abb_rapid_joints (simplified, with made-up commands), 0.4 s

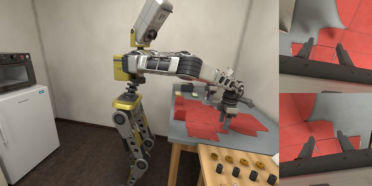R joints 93 27 -114 69 104 -68 37, 548 -171 46, 0 6 -100, 1 -100 -6, 60. L joints 94 27 -115 70 -76 68 -140, 543 165 46, 0 -6 -100, 1 -100 6, 60. Torso joints 436. Base. Camera 279 -882 418, -25 91 -32, 96 27 2
T_ROB_R: MoveAbsJ [93.3,27.0,-113.8,68.8,104.1,-68.1,37.4], v10, fine, tool0;
T_ROB_R: g_MoveTo 60.1;
T_ROB_L: MoveAbsJ [93.8,26.7,-114.6,70.1,-75.6,67.6,-139.6], v10, fine, tool0;
T_ROB_L: g_MoveTo 60.2;
Set_torso [436.4];
Set_base [0.0,0.0,0.0];

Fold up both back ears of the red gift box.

T_ROB_R: MoveAbsJ [89.1,24.8,-113.7,65.9,102.5,-65.5,37.5], v100, fine, tool0;
T_ROB_L: MoveAbsJ [89.8,24.4,-114.9,67.2,-77.0,64.8,-139.7], v100, fine, tool0;
